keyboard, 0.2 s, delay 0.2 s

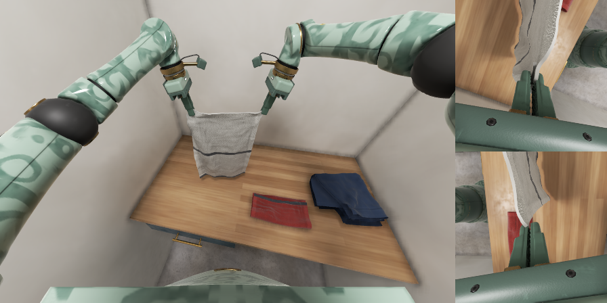R 131 283 479, -26 96 -1, 0 1 100, 2. L -128 286 476, 22 98 -1, 0 -1 -100, 5. Base. Head 0 46. Camera 1617, 0 72 70, 100 0 0

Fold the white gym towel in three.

R> x2 L> x1 B -52 -6 -3.4
